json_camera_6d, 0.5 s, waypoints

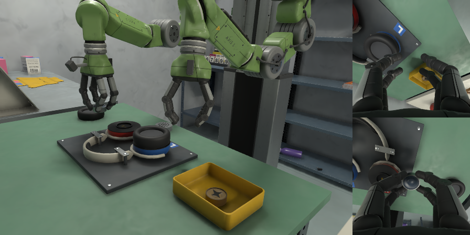R -227 -35 758, -3 95 32, -82 -21 53, 16, tips 19 -16 146, 18 16 146, -18 18 146, -18 -18 146. L 25 3 611, -8 98 16, 99 10 -10, 38, tips 18 27 147, 18 -27 147, -18 -27 147, -18 27 146. Base. Camera 1152, 3 -95 -32
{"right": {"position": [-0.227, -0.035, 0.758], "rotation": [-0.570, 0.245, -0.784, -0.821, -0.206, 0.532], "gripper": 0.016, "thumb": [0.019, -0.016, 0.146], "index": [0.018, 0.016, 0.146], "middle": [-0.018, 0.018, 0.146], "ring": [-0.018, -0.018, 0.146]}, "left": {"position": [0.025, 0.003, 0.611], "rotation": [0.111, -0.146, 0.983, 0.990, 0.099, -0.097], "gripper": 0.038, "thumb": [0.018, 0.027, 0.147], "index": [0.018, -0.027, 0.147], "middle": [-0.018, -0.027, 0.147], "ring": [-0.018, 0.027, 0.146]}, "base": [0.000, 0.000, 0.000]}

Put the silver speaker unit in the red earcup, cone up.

{"right": {"position": [-0.151, -0.008, 0.734], "rotation": [-0.437, 0.273, -0.857, -0.899, -0.165, 0.405], "gripper": 0.001, "thumb": [0.018, -0.011, 0.144], "index": [0.019, 0.009, 0.144], "middle": [-0.017, 0.011, 0.143], "ring": [-0.017, -0.010, 0.144]}, "left": {"position": [0.018, -0.003, 0.632], "rotation": [0.069, -0.176, 0.982, 0.995, 0.084, -0.055], "gripper": 0.039, "thumb": [0.018, 0.028, 0.147], "index": [0.018, -0.027, 0.147], "middle": [-0.018, -0.028, 0.146], "ring": [-0.018, 0.027, 0.146]}, "base": [0.000, 0.000, 0.000]}
